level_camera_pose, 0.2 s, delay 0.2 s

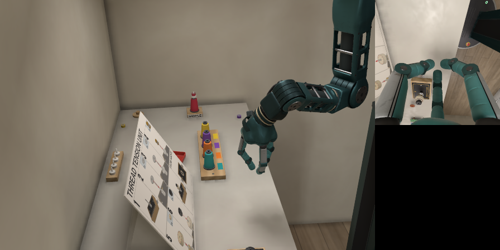R 164 660 941, 0 100 0, 92 0 -39, 14, tips 0 -15 152, 13 8 152, -13 7 152. Base. Camera 822, -3 48 88, 100 6 0
R541665485500600500592500461014t500500500i500500500m500500500 B500500500

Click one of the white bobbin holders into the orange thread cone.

R541665486500600500592500461014i501500500 B522500516
